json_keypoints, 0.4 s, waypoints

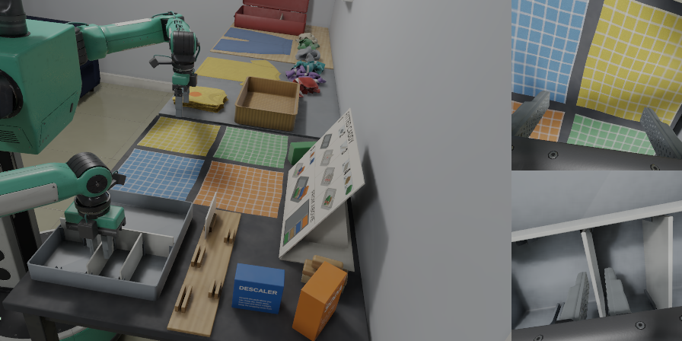R 399 -409 855, 1 1 -100, 100 -9 1, 20. L 468 178 966, 0 0 -100, 0 100 0, 110. Base. Camera 703 -1055 1523, 2 84 -53, 99 4 11
{"right": {"points": [397.1, -409.7, 975.2, 378.6, -407.2, 855.0, 418.5, -410.7, 855.5]}, "left": {"points": [468.3, 177.7, 1085.7, 467.9, 242.9, 965.8, 468.1, 112.9, 965.6]}, "base": [0.0, 0.0, 0.000]}

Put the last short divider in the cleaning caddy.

{"right": {"points": [396.8, -408.6, 1015.2, 377.1, -407.1, 894.9, 420.0, -410.7, 895.6]}, "left": {"points": [468.1, 177.8, 1085.7, 467.9, 242.9, 965.7, 468.0, 112.9, 965.7]}, "base": [0.6, 0.6, 0.001]}
